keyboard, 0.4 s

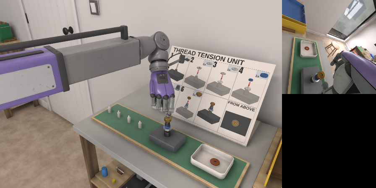R 74 389 589, 0 100 0, 10 0 -100, 31, tips 15 13 109, 15 82 110, 6 36 85, -8 30 75, -18 32 66. Base. Camera 531, -1 48 88, 100 3 0

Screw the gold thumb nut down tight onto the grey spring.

> a18 r49 s10 q32 ring 0 1 3 little 0 0 4
